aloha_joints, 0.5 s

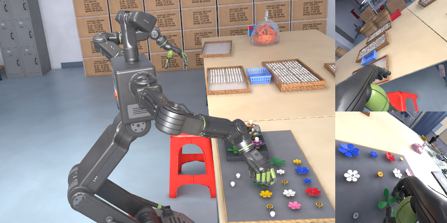R joints 93 88 -118 110 -139 69 -80, 385 -530 19, -1 0 -100, 48 -87 0, 14, tips 17 26 106, 17 67 108, 6 43 75, -10 40 66, -21 39 60. L joints 60 121 -49 124 104 -56 11, 314 455 254, 0 0 -100, -100 0 0, 96, tips 15 12 123, 21 -106 124, 4 -106 125, -13 -107 122, -28 -104 102. Torso joints 348. Base. Camera -154 -1725 815, 17 92 -35, 97 -21 -9
[1.039, 2.107, -0.856, 2.166, 1.808, -0.985, 0.197, 1.00, 0.015, 0.012, 0.123, 0.021, -0.106, 0.124, 0.004, -0.106, 0.125, -0.013, -0.107, 0.122, -0.028, -0.104, 0.102, 1.624, 1.536, -2.057, 1.919, -2.423, 1.200, -1.390, 0.15, 0.017, 0.026, 0.106, 0.017, 0.067, 0.108, 0.006, 0.043, 0.075, -0.010, 0.040, 0.066, -0.021, 0.039, 0.060, 0.348, 0.000, 0.000, 0.000]

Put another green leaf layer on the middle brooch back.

[1.039, 2.107, -0.856, 2.166, 1.808, -0.985, 0.196, 1.00, 0.015, 0.012, 0.123, 0.021, -0.106, 0.124, 0.004, -0.106, 0.125, -0.013, -0.107, 0.122, -0.028, -0.104, 0.102, 1.601, 1.518, -2.069, 1.903, -2.438, 1.175, -1.361, 0.15, 0.017, 0.026, 0.106, 0.017, 0.068, 0.108, 0.007, 0.043, 0.075, -0.010, 0.040, 0.066, -0.021, 0.039, 0.060, 0.348, 0.000, 0.000, 0.000]
